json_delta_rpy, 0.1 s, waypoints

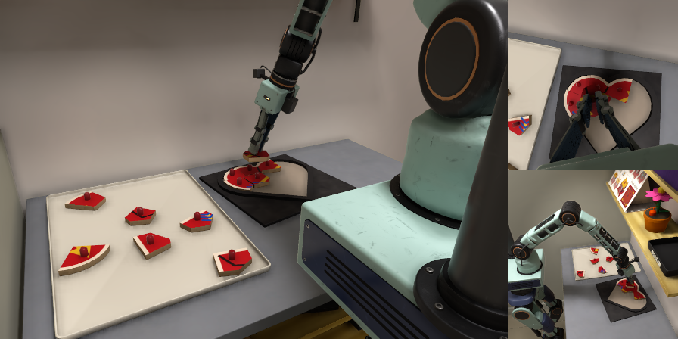R 631 -73 887, 31 17 -93, 48 -87 0, 12. Base. Camera -178 370 1227, 80 -43 -41, -47 -88 2

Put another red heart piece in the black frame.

{"arm": {"position": {"x": -9.7, "y": -43.1, "z": -17.9}, "rotation": {"roll": 0.1, "pitch": -0.2, "yaw": 8.0}, "grip": 0.05}, "base": {"forward": 0.5, "left": 0.4, "turn_left": -0.1}}
